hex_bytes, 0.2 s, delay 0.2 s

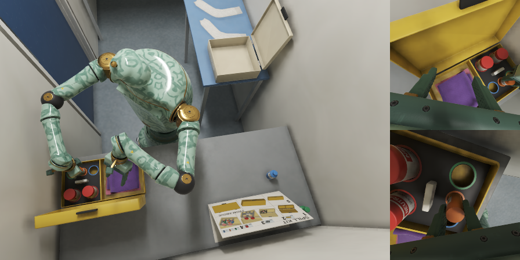R -527 1224 239, 0 100 0, -65 0 76, 31. L -283 1038 168, -25 81 -53, -87 4 48, 70. Base. Camera 1304, 6 93 37, 100 -7 0

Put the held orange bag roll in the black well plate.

80080B7FD7F88037FE95D8008008008008008005D0800800800
